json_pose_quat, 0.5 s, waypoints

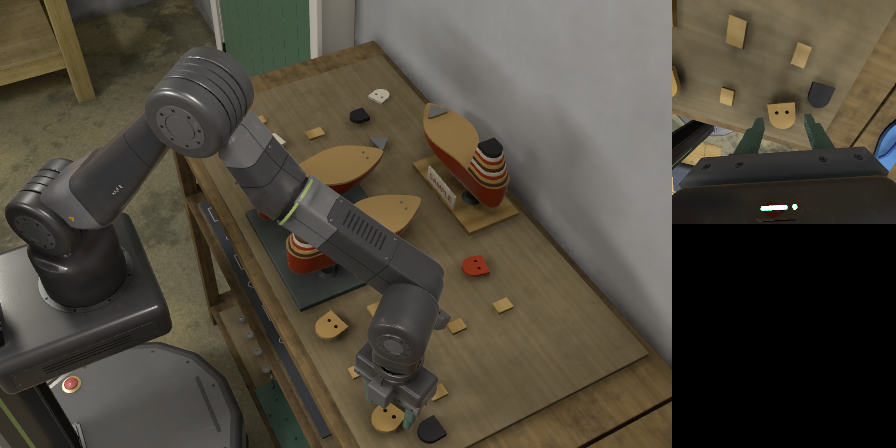R 410 -485 910, 0 1 -100, 41 -91 -1, 57. Base. Camera 106 -909 1919, 29 59 -76, 90 -44 0
{"arm": {"position": [0.410, -0.485, 0.910], "rotation": [0.005, -0.977, -0.212, 0.001], "gripper": 0.057}, "base": [0.000, 0.000, 0.000]}

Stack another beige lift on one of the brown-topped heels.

{"arm": {"position": [0.410, -0.483, 0.883], "rotation": [0.000, -0.978, -0.210, 0.001]}}
